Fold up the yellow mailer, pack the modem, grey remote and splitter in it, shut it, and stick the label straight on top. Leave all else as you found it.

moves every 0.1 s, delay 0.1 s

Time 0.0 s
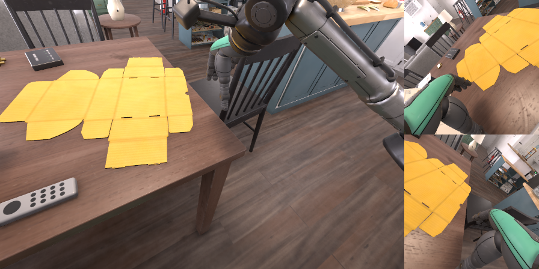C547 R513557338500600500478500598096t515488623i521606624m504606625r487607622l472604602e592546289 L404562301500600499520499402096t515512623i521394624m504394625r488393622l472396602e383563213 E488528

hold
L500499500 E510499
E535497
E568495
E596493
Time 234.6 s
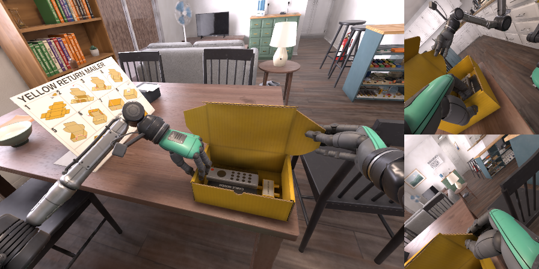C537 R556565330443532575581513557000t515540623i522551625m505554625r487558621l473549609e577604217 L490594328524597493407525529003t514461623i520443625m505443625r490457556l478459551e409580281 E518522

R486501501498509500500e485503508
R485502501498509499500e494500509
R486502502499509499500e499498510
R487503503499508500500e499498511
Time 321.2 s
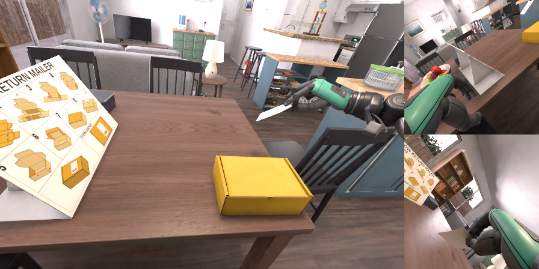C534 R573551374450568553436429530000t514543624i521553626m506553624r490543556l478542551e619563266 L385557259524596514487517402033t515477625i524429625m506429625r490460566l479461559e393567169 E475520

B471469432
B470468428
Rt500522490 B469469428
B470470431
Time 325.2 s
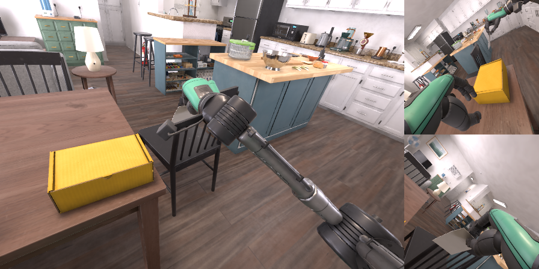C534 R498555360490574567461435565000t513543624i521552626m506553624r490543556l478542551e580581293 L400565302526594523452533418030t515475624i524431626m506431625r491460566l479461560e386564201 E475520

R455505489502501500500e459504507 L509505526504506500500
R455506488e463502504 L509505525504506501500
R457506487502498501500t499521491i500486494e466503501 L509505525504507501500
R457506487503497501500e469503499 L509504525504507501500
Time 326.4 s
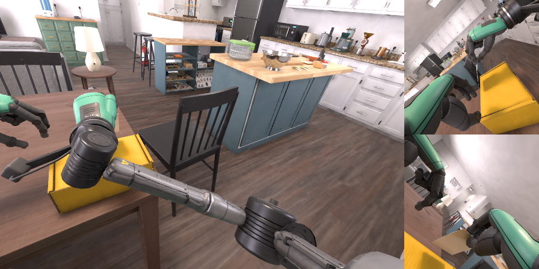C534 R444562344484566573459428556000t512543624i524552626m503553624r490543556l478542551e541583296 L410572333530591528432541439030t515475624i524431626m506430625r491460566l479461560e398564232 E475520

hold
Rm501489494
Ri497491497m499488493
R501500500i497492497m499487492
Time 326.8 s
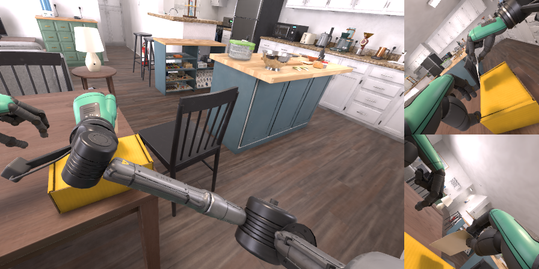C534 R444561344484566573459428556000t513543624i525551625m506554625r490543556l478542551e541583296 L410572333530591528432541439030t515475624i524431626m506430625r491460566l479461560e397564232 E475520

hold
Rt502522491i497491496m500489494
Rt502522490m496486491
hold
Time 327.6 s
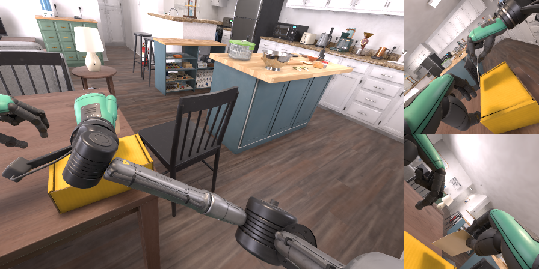C534 R445562345484567573460428557000t512542624i524552626m502552624r490543556l478542551e541583296 L410571333530591528432541439030t515475624i524431626m506430625r491460566l479461560e397564232 E475520

R499506499498503503500
R500506499498503503500t504522491m501490495
R500506500499504502500m500487493
R500506500499504502500
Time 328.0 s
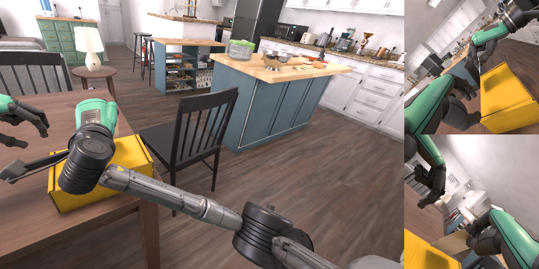C534 R444565344485568572466428561000t513543624i524551626m506554625r490543556l478542551e539585294 L410571333530591528432541439030t515475624i524431626m506430625r491460566l479461560e397564232 E475520

R499505500
R500502500m497485491
hold
hold
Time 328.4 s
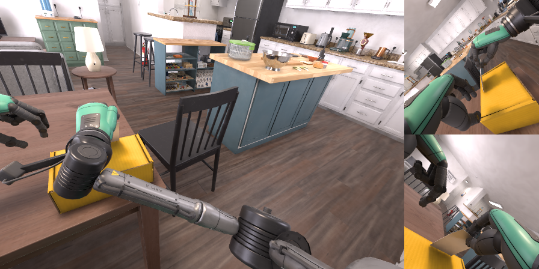C534 R444567345486568572469428563000t514543624i524551626m507553625r490543556l478542551e538585293 L410571333530591528432541439030t515475624i524431626m506430625r491460566l479461560e397564232 E475520

Rt506522490i497489495m501491495
hold
hold
R501500499500499500500i496490496m501489494
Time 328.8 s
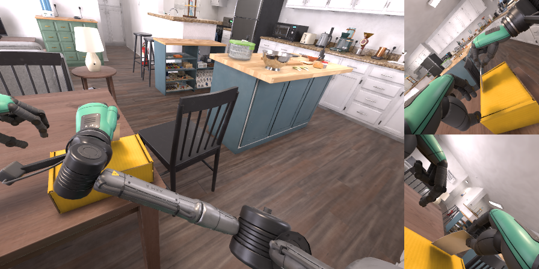C534 R444567344486568572469428562000t513542624i525551625m505553624r490543556l478542551e538586293 L410571333530591528432541439030t515475624i524431626m506430625r491460566l479461560e397564232 E475520

R501501498501497499500
R501502497502496499500m499488493
R501502497502495499500i496489495m497486492
R501503498502497499500
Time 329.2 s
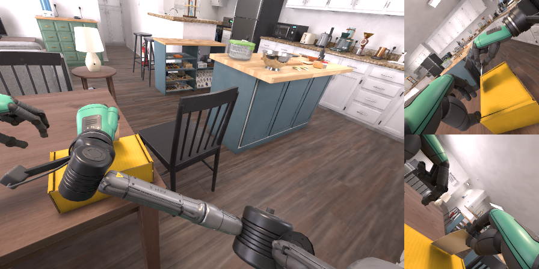C534 R444568344484567572466428560000t514543624i524552626m507553624r490543556l478542551e540586293 L410571333530591528432541439030t515475624i524431626m506430625r491460566l479461560e397564232 E475520

R501504499i497488495m498487493
R503506496m496486492
R505507492t505522490m498487493 L502500501
R506509490m502493496 L517502509
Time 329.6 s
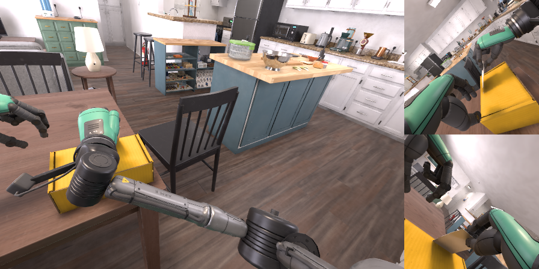C534 R445570343483566573464427558000t514542624i524551626m503552624r490543556l478542551e543587292 L410571333530591528432541439030t515475624i524431626m506430625r491460566l479461560e397564232 E475520

R505510491i496489495m501491495 L534504520501501500500
R505511493e507503498 L543506525501501501500
R505511493m499488493 L543507526
R504512493 L543508525
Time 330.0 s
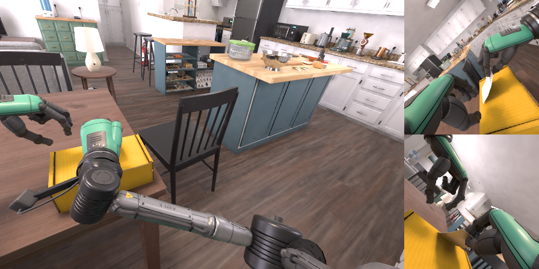C534 R447574339483566573464427558000t515542624i524552626m507553624r490543556l478542551e546589291 L422573341530591528431541440030t515475624i524431626m506430625r491460566l479461560e402565238 E475520

R503513494 L541509524501500500500
R503513496 L532511519e514501512
R503513496 L523514514
R501513497 L517515511
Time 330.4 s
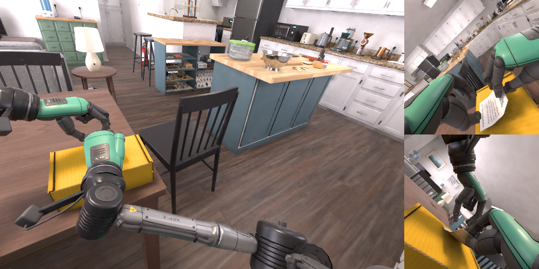C534 R449580337483566573464427558000t515542624i524552626m508552624r490543556l478542551e549592289 L439578351530591529431541440030t515475624i524431626m506430625r491460566l479461560e410566245 E475520

R500513498 L516516509
R501509499 L510511506
R501503500
hold
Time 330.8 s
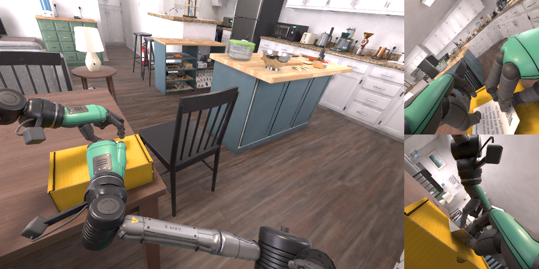C534 R449585336483566573464427558000t515542624i524552626m508552624r490543556l478542551e550593287 L446584355530591529431541440030t515475624i524431626m506430625r491460566l479461560e414567248 E475520

L500499499
hold
hold
hold
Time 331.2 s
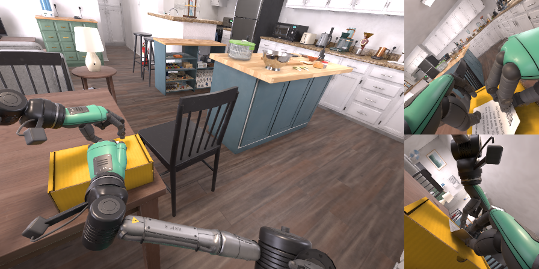C534 R449585336483566573464427558000t515542624i524552626m508552624r490543556l478542551e550593287 L446584355530591529431541440030t515475624i524431626m506430625r491460566l479461560e414567248 E475520

R500499499
hold
hold
hold
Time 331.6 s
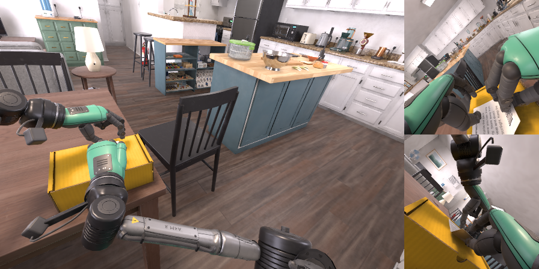C534 R449585336483566573464427558000t515542624i524552626m508552624r490543556l478542551e550593287 L446584355530591529431541440030t515475624i524431626m506430625r491460566l479461560e414567248 E475520

L500502500
L500505500
L501506500
L501506499
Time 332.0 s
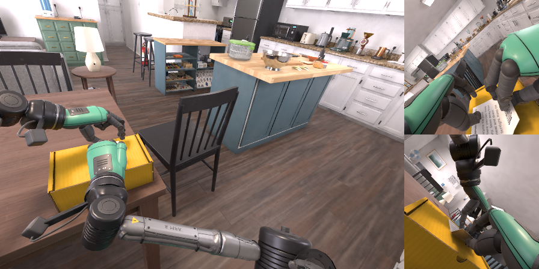C534 R449585336483566573464427558000t515542624i524552626m508552624r490543556l478542551e550593287 L445585355530591529431541440030t515475624i524431626m506430625r491460566l479461560e414568248 E475520

L500507499
L500507500
L501507501t501503501
Lt500505501
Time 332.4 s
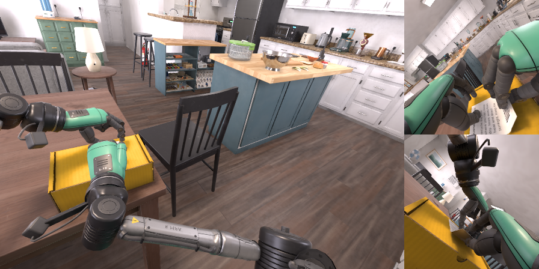C534 R449585336483566573464427558000t515542624i524552626m508552624r490543556l478542551e550593288 L445586355530591529431542440027t515472624i524431626m506430625r491460566l479461560e414568248 E475520

Lt500506501
hold
Rt504518492i498491496m498490494 L501506500t500508502
R499498501t501507498i499496499m499496498 L501507500t500509502
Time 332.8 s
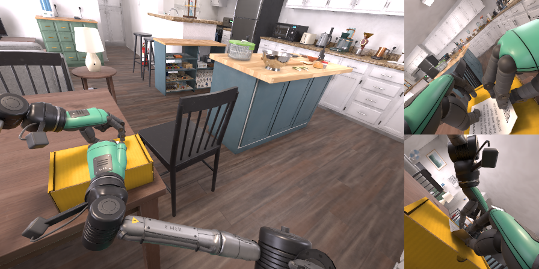C534 R449585336483566573464427558000t515542624i524552626m508552624r490543556l478542551e550593287 L445586355530591529431541440026t515471623i524431626m506430625r491460566l479461560e414568248 E475520

R499497501t500499500i500501500m500501500 Lt500510502
R499497501t500499500 Lt500511502
R499497502t500499500i500502500m500502500 L500508500
R499497502t500499499i500503500m500503500 Lt500512502
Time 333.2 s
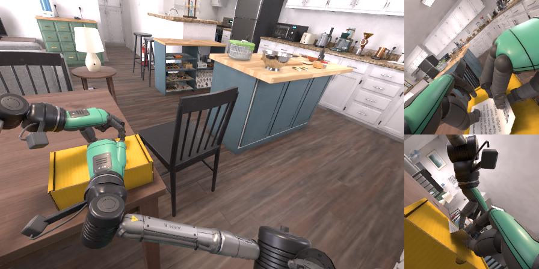C534 R449584336483566573464427558000t515539625i524553626m508553624r490543556l478542551e550593288 L445586355530591529431542440026t515472624i524431626m506430625r491460566l479461560e414568248 E475520

R499497502t500496499i500507500m500505500r500499501l500500501 Lt500513502
R499497502t500490499i500511500m500511501r500498504l501498503 Lt501514502
R499497501t500484499i500514500m499514501r500499503l501497504 Lt501515502
R499497501t500485499m499510501r500499506l500499504 Lt501516502
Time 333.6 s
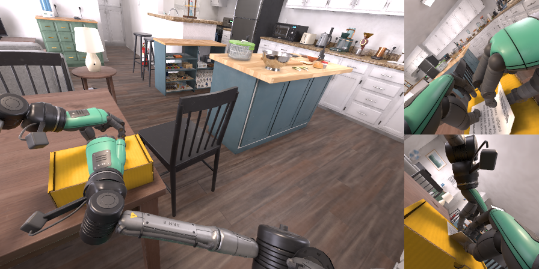C534 R449583337483566573464427558016t515531624i524562626m508562625r490541558l478541553e549593288 L445586355530591529431542440026t515472624i524431626m506430625r491460566l479461560e414568248 E475520

R499497500t500490499l500500503
R503498495l500500503 Lt500517502
R507499488r500500502e506501500 Lt500518502
R509499484t499500500r500500502e508501499
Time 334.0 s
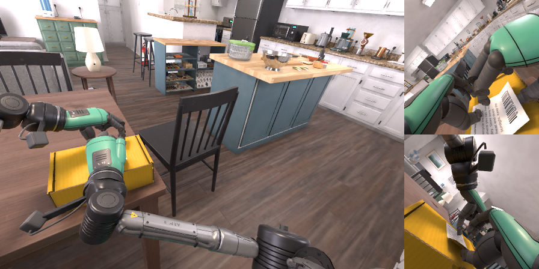C534 R449583337483566573464427558035t516519624i524569626m507569625r490541563l478540557e549593288 L446586355530591529431542440027t518473624i524431626m506430625r491460566l479461560e414568248 E475520

R509498483t498501500r500500502l501500501 Lt494517502
R509497482t497502500l501500501 L499509501t490517501
R510495482t496502500 Lt488516501
R511488484r500499501l500499501 Lt486516501
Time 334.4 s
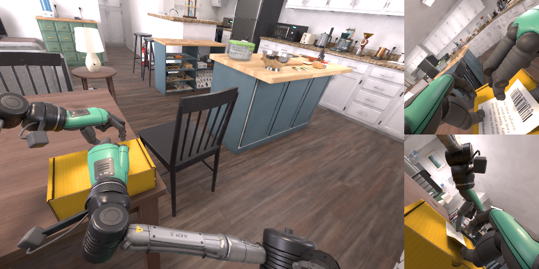C534 R453583330483566573464427558032t518522624i524569626m507569625r490541565l479540559e552594287 L446585355530591529432542440030t523476625i524431626m506430625r491460566l479461560e414568248 E475520

R512480488t495501499 L498510501t485515501
R519474499t498501500 L498509501t484515500
R527473513t501502500e520490511 Lt484514500
R531475523498497499500e531485514 Lt486513499
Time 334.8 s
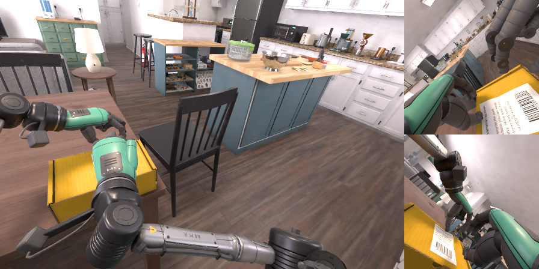C534 R458575327483566573464427558031t513523624i524569626m507569625r490540566l478539559e555594288 L446585355530591529432542440031t518477625i524431626m506430625r491460566l479461560e414568249 E475520

R531479527496493498500
R527487528493489497500
R522493527492486497500
R519497527492485497500 Lt492512500
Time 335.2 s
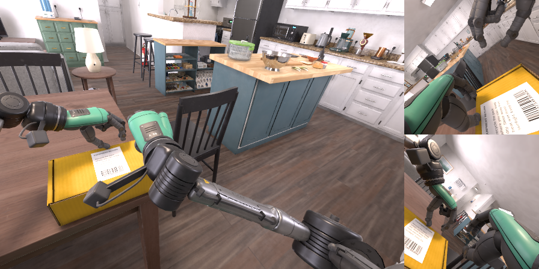C534 R473566339476572566455432558030t515524624i524569626m507569625r490540566l478539559e570586293 L446585355530591529431542440032t512477624i524431626m506430625r491460566l479461560e414568248 E475520

R517499526492485497500 Lt493512500
R517499525491485497500 Lt494511500
R517498525491485497500
R518498526491485497500 Lt495511501
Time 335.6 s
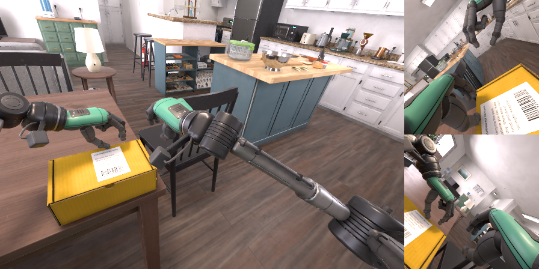C534 R480565349467580550439441553030t515524624i524570626m507569625r490540566l478539559e587575294 L446585355530591529431542440031t512477624i524431626m506430625r491460566l479461560e414568248 E475520

R518498526491485497500 Lt495511501
R518498526491485497500
R518498526491485497500 Lt496511501
R519498526491485497500 Lt496510501
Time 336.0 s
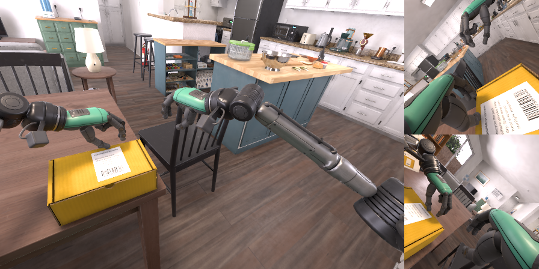C534 R488564359462587532425451545030t515524624i524570626m507569625r490540566l478539559e595563296 L446585355530591529431542440031t513477624i524431626m506430625r491460566l479461560e414568248 E475520

R518498524491485497500 Lt497510501
R510498515494490498500
R502500505498496500500 Lt497510501
R499501501500499500500 L499509501
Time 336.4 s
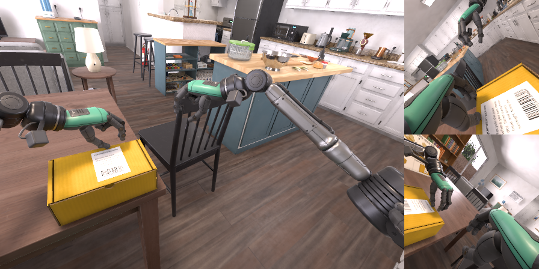C534 R494563366461590517417457536030t515524624i524570626m507569625r490540566l478539559e592560299 L446585355530591529431541440031t514477624i524431626m506430625r491460566l479461560e414568248 E475520

Lt497510501
L500500501
L501496499
L502493495501499500500t499508500
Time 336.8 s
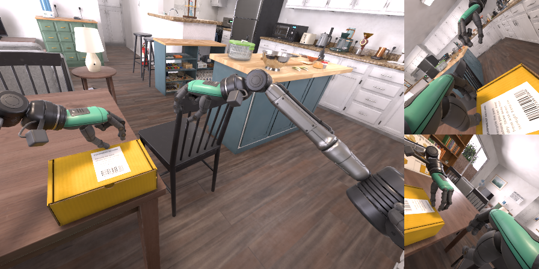C534 R494563366461590516417457535030t515524624i524570626m507569625r490540566l478539559e592560299 L446584355529591529431541440035t512481625i524431626m506430625r491460566l479461560e414568248 E475520

L506494487t501502500
L510497480500499500500t503494500
L512499477500499500500t503491500
L512501477500499500500t502492499
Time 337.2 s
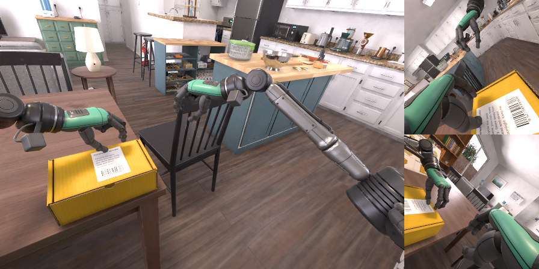C534 R494563366461590516417457535030t515524624i524570626m507569625r490540566l478539559e592560299 L449583349529591530432541439036t513482625i524431626m506430625r491460566l479461560e411571244 E475520

R500501500 L510507482
L507513487
L504512493
L501508498499499500500
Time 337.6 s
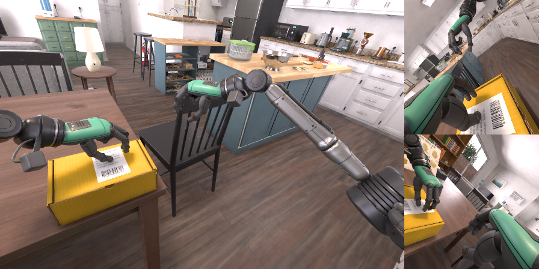C534 R494563366461590516417457535030t515524624i524570626m507569625r490540566l478539559e592560299 L453586341528591530433541439029t514474624i524431626m506430625r491460566l479461560e408576237 E475520

L501508500t502502501
L501509501500500500500t502503501
L501509501t503505501
hold
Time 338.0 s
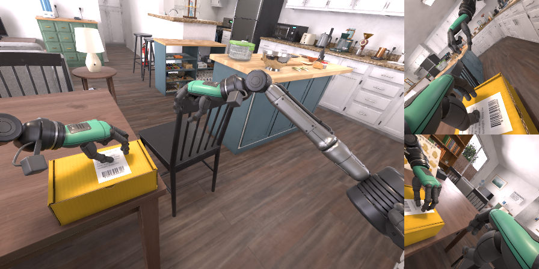C534 R494563366461590516417457535030t515524624i524570626m507569625r490540566l478539559e592560299 L453586341528591531433541438026t513472623i524431626m506430625r491460566l479461560e408577236 E475520

Lt503507502
Lt504508502
Lt504509503
hold
L502508501t505510503
L503502499t505511502
L505496497t505511502
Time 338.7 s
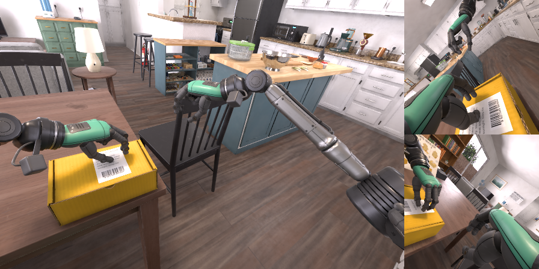C534 R494563366461590516417457535030t515524624i524570626m507569625r490540566l478539559e592560299 L453586341528591531433541438026t514472624i524431626m506430625r491460566l479461560e408577236 E475520

L508495491t505511501
L511498484
L510503483t500503500
L508507487t498497499e495504489
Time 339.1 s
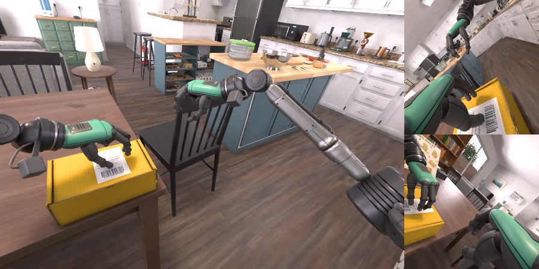C534 R494563366461590516417457535030t515524624i524570626m507569625r490540566l478539559e592560299 L456584337528591530433541438037t519483626i524431626m506430625r491460566l479461560e407578233 E475520

L505509492t497496499
L503510497t499497499
L502510500t501499500
L501510501
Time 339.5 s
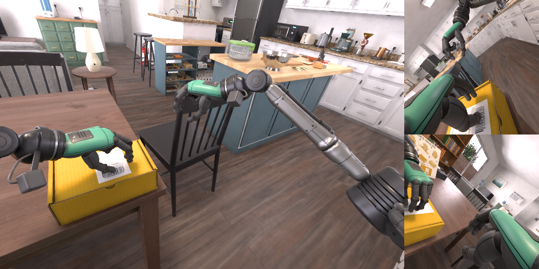C534 R494563366461590516417457535030t515524624i524570626m507569625r490540566l478539559e592560299 L458586333528591531433541438031t514476624i524431626m506430625r491460566l479461560e405579230 E475520

L501509502
Lt502505502
hold
Lt502507502
hold
Lt502508502
L501508502t502509502
L499501505
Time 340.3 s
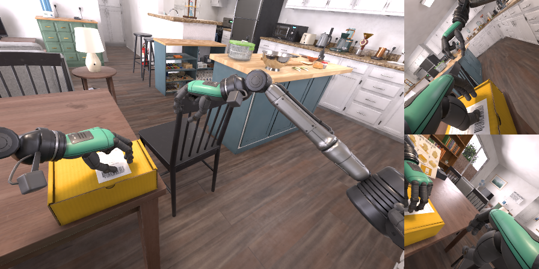C534 R494563366461590516417457535030t515524624i524570626m507569625r490540566l478539559e592560299 L458586333528591531433541438026t515472624i524431626m506430625r491460566l479461560e405579230 E475520

L497494509t502510502
L492493516
L486495521t499504500
L484497523t498496499
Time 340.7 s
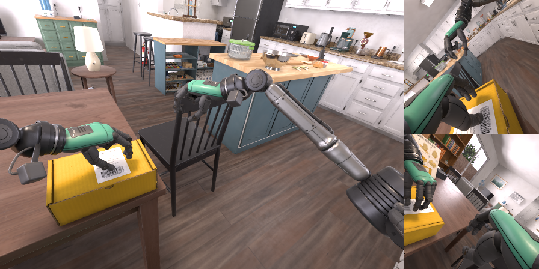C534 R494563366461590516417457535030t515524624i524570626m507569625r490540566l478539559e592560299 L457585335528591530433541438034t517480625i524431626m506430625r491460566l479461560e406577233 E475520

L485498523t498495499
L487502521500500500500t499495499
L488507517
L493507510
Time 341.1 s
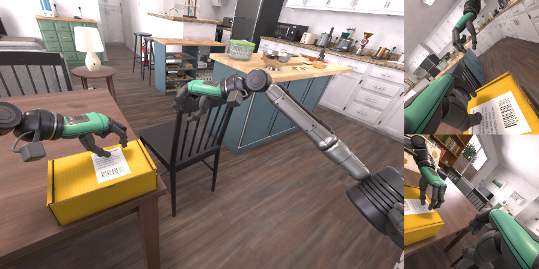C534 R494563366461590516417457535030t515524624i524570626m507569625r490540566l478539559e592560299 L450584346528591530433541438031t515477625i524431626m506430625r491460566l479461560e410573240 E475520

L498506504
L499507501
L499509501t498503501
hold
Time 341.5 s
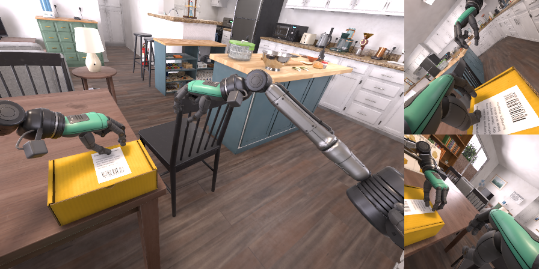C534 R494563366461590516417457535030t515524624i524570626m507569625r490540566l478539559e592560299 L448586349528591530433541438027t516473624i524431626m506430625r491460566l479461560e411573242 E475520

Lt497506501
L501508501
Lt496508502
Lt496508502
Lt496509502
Rt500497500i500502500m500503500 L500507501
Rt500492500i500508500m500508500 L500498501t497510501
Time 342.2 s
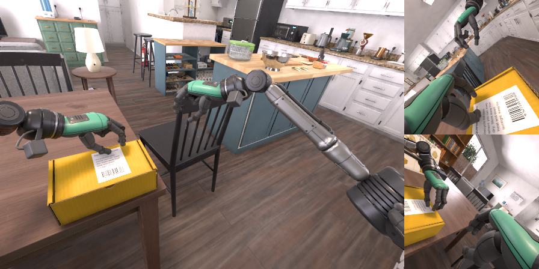C534 R494563366461590516417457535030t515524624i524570626m507569625r490540566l478539559e592560299 L448586349528591530433541438026t516472624i524431626m506430625r491460566l479461560e411573243 E475520

Rt500486500i500513500m500513500 L500487500t497512501i500498500m500499500
Rt500483500i500516500m500516500 L498477497t498517500i500492500m500493500
Ri500512500m500512500 L495472492500498500500t501512499i500487499m500488500
L484478483499495500500t502511499i500484499m500484500
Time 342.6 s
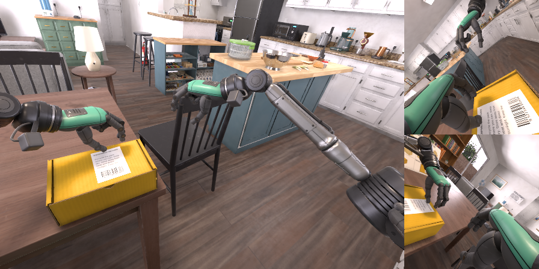C534 R494563366461590516417457535056t515511624i524582626m507582625r490540566l478539559e592560298 L448580348528591530433541438041t513484625i524428626m506428625r491460566l479461560e410571242 E475520

L473484474499493500500t502507500i500487500m500487500
L467489468499491500500e473501466
L466491466498491500500
L466492466498491500500
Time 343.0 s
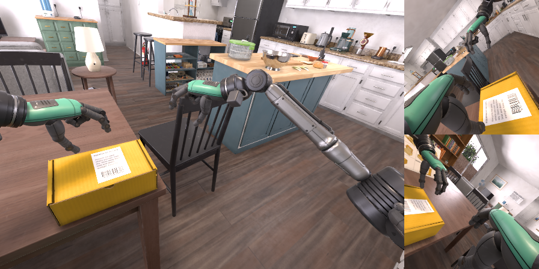C534 R494563366461590516417457535069t515505624i524589626m507589625r490540566l478539559e592560299 L437573339525592531440540431069t515496624i524411625m506412625r491460566l479461560e401570233 E475520

L467492467498491500500
L467492467498491500500
L467491466498491500500
L467491466498491500500
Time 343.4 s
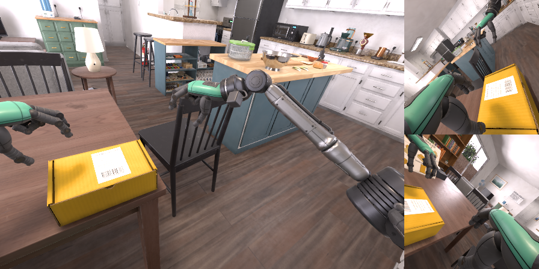C534 R494563366461590516417457535069t515505624i524589626m507589625r490540566l478539560e592560299 L423570324520593532450538422070t515496625i524411625m506411625r491460566l479461560e392570216 E475520

L467491466498491501500
L467492466497491501500
L470492468497491500500e490482461
L481494479
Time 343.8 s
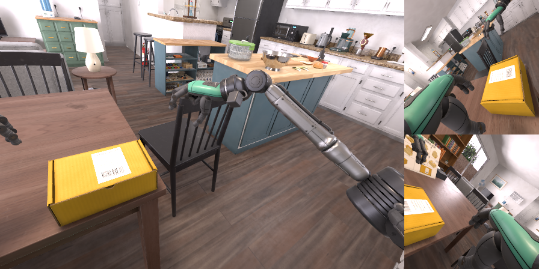C534 R494563366461590516417457535069t515505624i524589626m507589625r490540566l478539559e592560299 L408566309514594532461535415070t515496625i524411625m506411625r491460566l479461560e386565199 E475520

L493497492
hold
hold
hold
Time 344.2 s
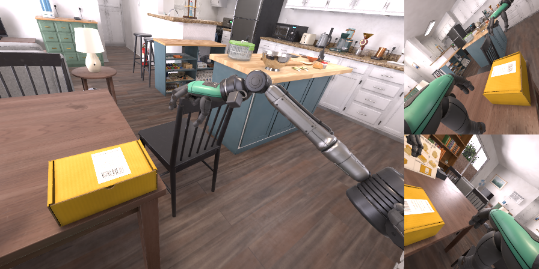C534 R494563366461590516417457535069t515505624i524589626m507589625r490540566l478539559e592560299 L403564304513594531465534413070t515496625i524411625m506411625r491460566l479461560e385562193 E475520

hold
L500500499
R500499499 L499501499500499500500
hold
